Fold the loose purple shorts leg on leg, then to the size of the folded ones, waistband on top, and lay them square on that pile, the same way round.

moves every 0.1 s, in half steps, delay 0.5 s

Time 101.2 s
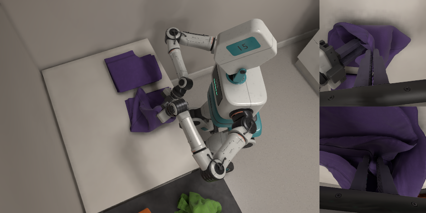C563 R519858418446574460560500420018e539803519 L522828408474593528426500432004e575785326

hold
hold
hold
hold
hold
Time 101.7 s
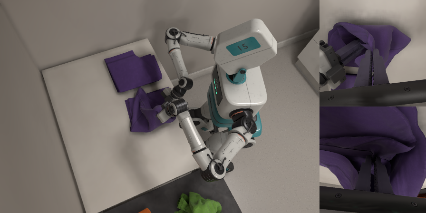C563 R519858418446574459560500420008e539803519 L522828408474593528426500432004e575785326

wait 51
R501500502
R500494504
R500488504
R498484505
R496482506500500500495
R496480506
R497480504
R499482503
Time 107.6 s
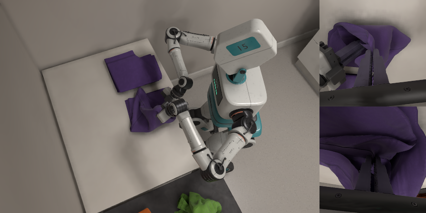C563 R519857419447574460560500420007e539802520 L522828408474593528426500432004e575785326

R497486504
R497488504
hold
hold
hold
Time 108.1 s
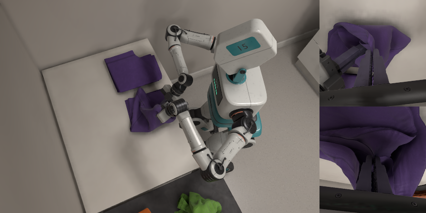C563 R518852420447574460560500420004e539799521 L522828408474593528426500432004e575785326

R502506499
R502510499
R501514497
R503516496
R503514496
R501512497500500500530
